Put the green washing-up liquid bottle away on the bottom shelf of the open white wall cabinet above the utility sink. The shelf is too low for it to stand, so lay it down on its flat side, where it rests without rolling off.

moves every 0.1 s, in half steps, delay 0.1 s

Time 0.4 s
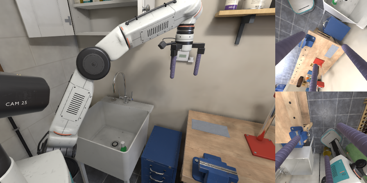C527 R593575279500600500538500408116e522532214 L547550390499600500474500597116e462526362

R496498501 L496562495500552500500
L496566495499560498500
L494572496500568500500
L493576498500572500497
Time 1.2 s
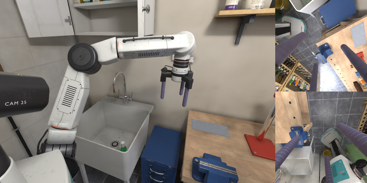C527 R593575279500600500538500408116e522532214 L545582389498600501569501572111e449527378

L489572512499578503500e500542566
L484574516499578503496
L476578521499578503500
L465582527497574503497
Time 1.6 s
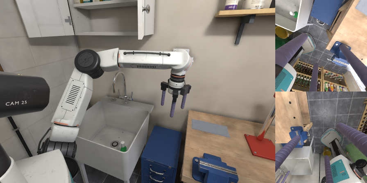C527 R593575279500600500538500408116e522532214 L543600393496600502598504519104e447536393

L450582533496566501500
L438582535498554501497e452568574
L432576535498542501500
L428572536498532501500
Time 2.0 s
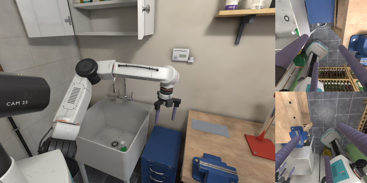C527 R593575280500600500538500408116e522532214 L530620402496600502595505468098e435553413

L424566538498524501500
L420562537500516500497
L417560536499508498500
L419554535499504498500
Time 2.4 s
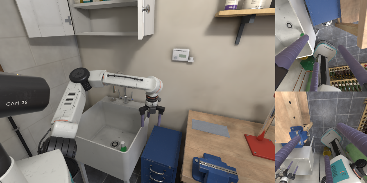C527 R593575280500600500538500408116e522532214 L515633409497600502590504456095e422564421

L423550534e428584525
L427546532501500502496
L434540530500500500500
L441534525
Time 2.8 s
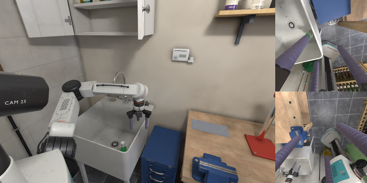C527 R593575280500600500538500408116e522532214 L498645417499600501589502455091e404584427

L444534522
L446536521
L447538523500498500500e459596487
L443544525500498500496e458586479
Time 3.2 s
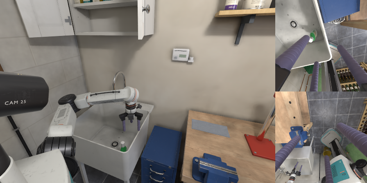C527 R593575280500600500538500408116e522532214 L487653422500600500589500454091e392607426

L437558527e453586470
L441572525501500502500e458582464
L452582519e459564463
L463588515e464558464
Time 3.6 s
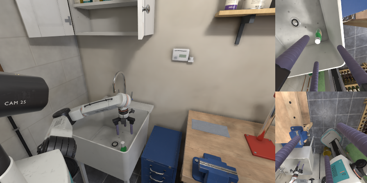C527 R593574280500600500538500408116e522532214 L475668428500600500589500455091e381628419

L478574510
L491552503
L497528499
hold
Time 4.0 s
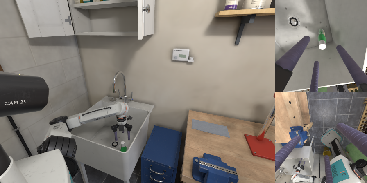C527 R593575280500600500538500408116e522532214 L471683430499600500589501455087e376638413

L499498498499500498500
hold
hold
hold
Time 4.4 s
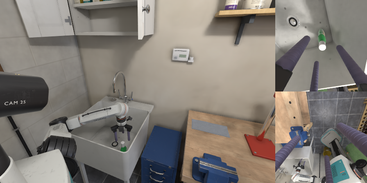C527 R593575280500600500538500408116e522532214 L471684430500600499589500455087e376639413

hold
hold
L496494495
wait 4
L499500498
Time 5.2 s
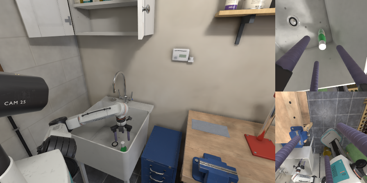C527 R593575280500600500538500408116e522532214 L471683429500600500589500455087e376639412

L497504497500498500500
L496508495e497488503
L495514493e493476505
L494518494501498502500e494474506
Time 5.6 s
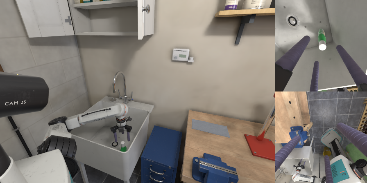C527 R593575280500600500538500408116e522532214 L470685429500600499590500456087e375639412

L494520496e491476505
L496520495e493478505
L497520492e491474505
L497522492e496476506
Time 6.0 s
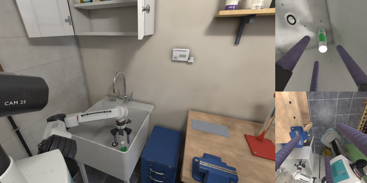C527 R593575280500600500538500408116e522532214 L469690428499600499590501456087e373633413

L498518494e496478506
L499514496501500497500e499480504
L498512494e499486503
L499506496e501490504
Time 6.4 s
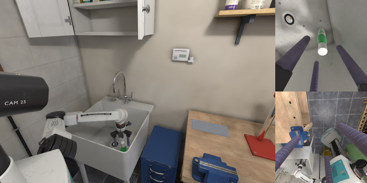C527 R593575280500600500538500408116e522532214 L469695427500600500590500456087e372628414

hold
L499498498
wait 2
L499500498
L499516498
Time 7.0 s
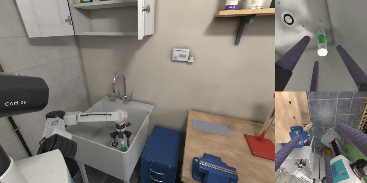C527 R593575280500600500538500408116e522532214 L469695427500600500590500456087e372628414

L502534499500502500500
L502544499
L500548500
L497550499
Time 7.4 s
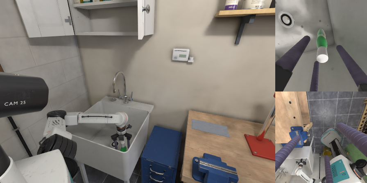C527 R593575280500600500538500408116e522532214 L470702427500600500590500455087e373627415

L499548498e510504505
L499542498
L499532498
L499516498
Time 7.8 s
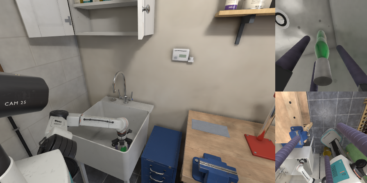C527 R593575280500600500538500408116e522532214 L470713428500600500589500455087e375628416

L499502498
hold
L499496496500500500460
L499496498500500500460
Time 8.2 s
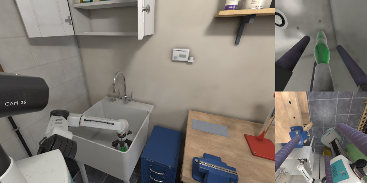C527 R593575280500600500538500408116e522532214 L470716428500600500590500455087e375627416

L499498498502500499460
L499498498502500499460
L497498499500500500460
L497496499500500500490
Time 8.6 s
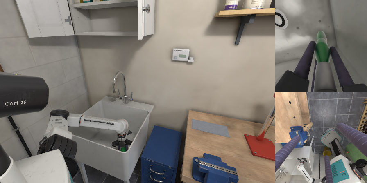C527 R593575280500600500538500408116e522532214 L470716427500600500590500455049e375627416

L499496498500500500490
L499496498500500500490
hold
hold
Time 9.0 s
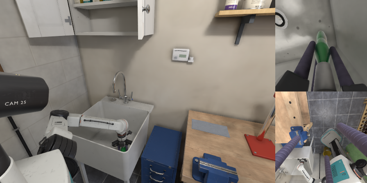C527 R593575280500600500538500408116e522532214 L470716428500600500590500455049e375628416

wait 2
R499496496 L499494498
R499488496e503490503 L499486498e505486502
R499476496e503476501 L499472498e505474502
R498464494e503466501 L499460498e505462502
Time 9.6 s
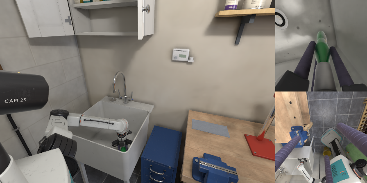C527 R593573280500600500538500408116e522532214 L470714428500600500590500455049e375627416

R498456494e502462506 L499448496e503458501
R499446496e501458510 L499438498e501456502
R499448496e501458510 L499444498e503454501
R497456497e504460505 L499452496e503454503
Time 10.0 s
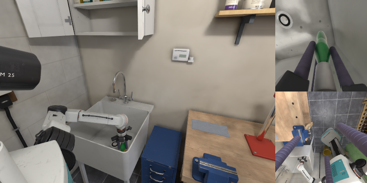C527 R593562280500600500538500408116e522523215 L470703428500600500589500455049e374619416

R499460496e503462503 L499454498e504456505
R499460496e504462505 L499454498e503458503
R499458496e502462506 L499454498e503458503
R499460496e503462503 L499456498e503458503
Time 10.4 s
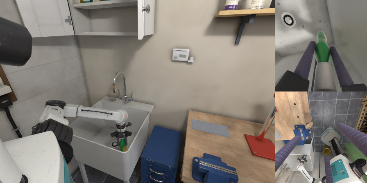C527 R593553280500600500538500408116e522514215 L470694428500600500590500455049e374609416

R499460496e503462503 L499456498e506456504
R498460494e503462503 L499456496e503456503
R498460494e503462503 L499456496e503456503
R497458497e504462505 L499454496e503456503
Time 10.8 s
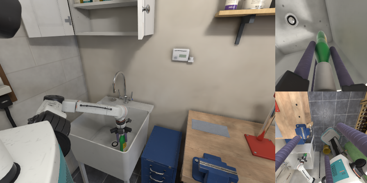C527 R593544280500600500538500408116e522505215 L470686428500600500590500455049e374600416

R497458497e504462505 L497454499e503456503
R499460496e504462505 L497456499e503458503
R499460496e504460505 L499454498e505458502
R499464496e505460502 L499458498e506456504
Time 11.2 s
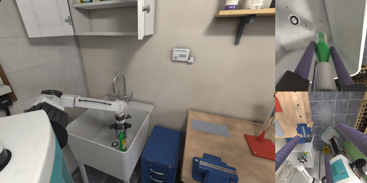C527 R593535280500600500538500408116e522496215 L469677428500600500590500455049e374591416

R498472494e506466498 L499468496e508458506
R498486494e504482501 L499482496
hold
hold
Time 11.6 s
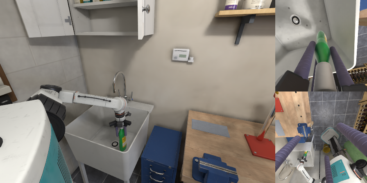C527 R593531280500600500538500408116e522488214 L470672428500600500590500455049e375584416

hold
hold
hold
L495470498
L490444501
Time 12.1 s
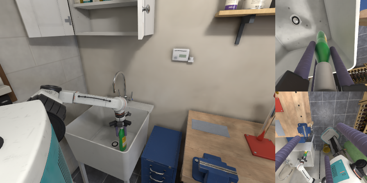C527 R593531280500600500538500408116e522488214 L469672428500600500590500455049e374584415

L486420503
L482404504e480504486
L480396505e483500489
L480394505e487492494
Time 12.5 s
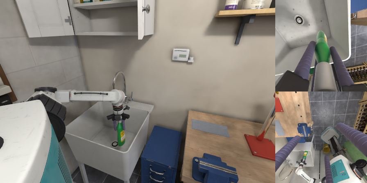C527 R593531280500600500538500408116e522488214 L467657429500600500589500455049e370586412

L481392507502498499500e490494495
L482392509502496495500e492494494
L483392512503494490500
L483392517504492486500
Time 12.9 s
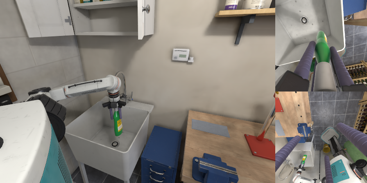C527 R593531280500600500538500408116e522489214 L463634431502600501590498457049e366585410

L484394521506490481500
L485394522507488476500
L485394524505484473500
L487392528506484470500
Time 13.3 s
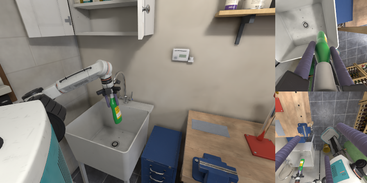C527 R593531280500600500538500408116e522489214 L459612436516599505592487463049e362586406

L487392528506484468500e499518492
L487394528504484469500
L487394528504484469500
L486394526504484469500
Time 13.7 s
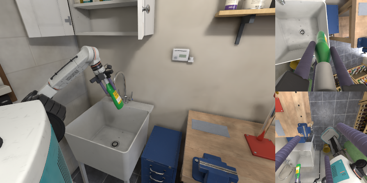C527 R593531280500600500538500408116e522489214 L457589443538592511590466474049e361589404

L485392524503486467500
L486392526501486466500
L486392526501486466500
L484392527501486466500
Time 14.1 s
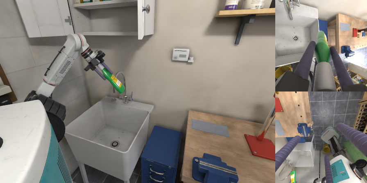C527 R593531280500600500538500408116e522489214 L453563450559578518580443485049e363589406

L483390525501488466500e525494523
L485390524499488466500
L485392524498488465500
L483392525498490465500
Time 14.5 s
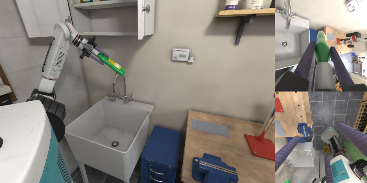C527 R593531280500600500538500408116e522489214 L451543456573564523567426491049e366587409

L481390524498490465500
L481388524496492465500
L483388523495492463500
L483390523497492463500
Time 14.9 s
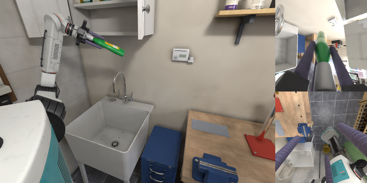C527 R593531280500600500538500408116e522489214 L447520462586544526546411498049e371581414

L482394521496494465500
L483402519497496467500
L486422514497496473500
L489448506498498482500
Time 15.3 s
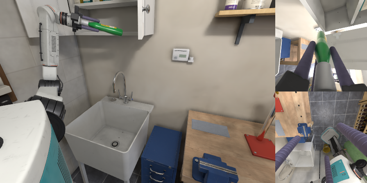C527 R593531280500600500538500408116e522489214 L443495469593521529521402504049e377574419

L494470500
hold
L498494494502500495500
hold
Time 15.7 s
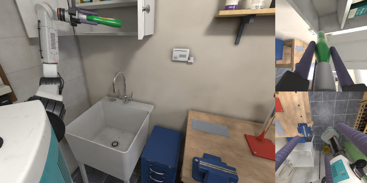C527 R593531280500600500538500408116e522489214 L442491470594517529516401505049e377572420

hold
hold
hold
L500494494
L499494492
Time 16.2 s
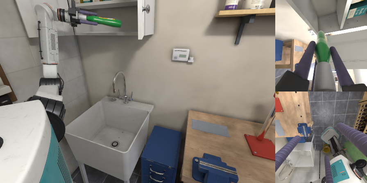C527 R593531280500600500538500408116e522489214 L442491470594515530515401505049e377573419

hold
hold
hold
L510496511
L525496529
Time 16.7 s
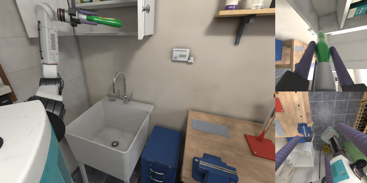C527 R593531280500600500538500408116e522489214 L442491470594515530515401505049e377573419

L543498549
L553498560
L558500567
L560498568
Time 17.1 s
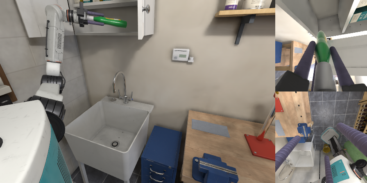C527 R593531280500600500538500408116e522489214 L452491481594516529515401505049e380570421

L558498568
L557498565
L550502557
L539504545
